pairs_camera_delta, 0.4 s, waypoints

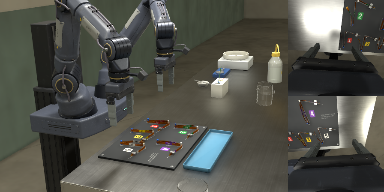R -72 65 1313, 5 95 30, -42 29 -86, 109. L 91 -45 1649, 5 96 29, -42 28 -86, 108. Base. Camera 1454, -4 -96 -29

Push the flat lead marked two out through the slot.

done
